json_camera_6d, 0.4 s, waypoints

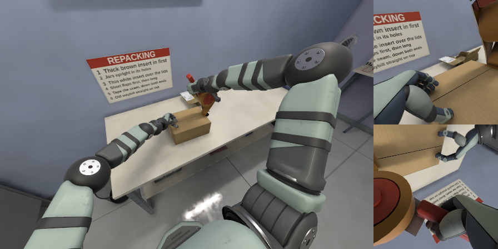R 49 -208 681, 16 -50 85, -90 27 33, 0, tips 14 32 102, 17 41 103, 4 26 89, -8 21 80. L -69 -15 747, 55 30 78, 32 78 -53, 54, tips 13 -7 105, 18 -74 105, 3 -74 105, -11 -74 102. Base. Head -30 46. Camera 648, 0 -69 -72
{"right": {"position": [0.049, -0.208, 0.681], "rotation": [0.397, 0.824, 0.403, -0.903, 0.274, 0.330], "gripper": 0.000, "thumb": [0.014, 0.032, 0.102], "index": [0.017, 0.041, 0.103], "middle": [0.004, 0.026, 0.089], "ring": [-0.008, 0.021, 0.080]}, "left": {"position": [-0.069, -0.015, 0.747], "rotation": [0.766, -0.549, -0.335, 0.325, 0.780, -0.535], "gripper": 0.054, "thumb": [0.013, -0.007, 0.105], "index": [0.018, -0.074, 0.105], "middle": [0.003, -0.074, 0.105], "ring": [-0.011, -0.074, 0.102]}, "base": [0.000, 0.000, 0.000], "head": [-0.517, 0.802]}

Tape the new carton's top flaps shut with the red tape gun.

{"right": {"position": [0.034, -0.200, 0.681], "rotation": [0.445, 0.802, 0.399, -0.878, 0.302, 0.372], "gripper": 0.000, "thumb": [0.015, 0.051, 0.094], "index": [0.017, 0.032, 0.098], "middle": [0.004, 0.022, 0.084], "ring": [-0.007, 0.017, 0.076]}, "left": {"position": [-0.069, -0.007, 0.753], "rotation": [0.766, -0.554, -0.326, 0.325, 0.772, -0.547], "gripper": 0.059, "thumb": [0.009, -0.002, 0.104], "index": [0.018, -0.074, 0.105], "middle": [0.003, -0.074, 0.105], "ring": [-0.014, -0.075, 0.102]}, "base": [0.000, 0.000, 0.000], "head": [-0.516, 0.802]}
